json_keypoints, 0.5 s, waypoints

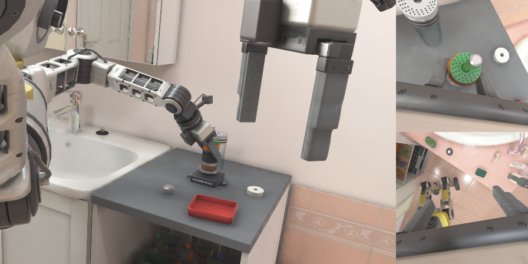R 310 -347 364, 0 0 -100, 0 -100 0, 110. L 568 330 89, 63 13 -76, 20 -98 0, 46. Base. Camera 96 -659 453, 38 89 -27, 93 -36 11
{"right": {"points": [309.9, -347.4, 483.6, 310.0, -282.5, 363.6, 309.9, -412.5, 363.6]}, "left": {"points": [491.7, 314.8, 180.9, 574.4, 298.0, 89.4, 560.8, 362.9, 89.2]}, "base": [0.0, 0.0, 0.000]}

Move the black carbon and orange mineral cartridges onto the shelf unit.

{"left": {"points": [491.4, 315.6, 219.7, 573.4, 301.6, 128.0, 561.0, 360.9, 127.9]}}
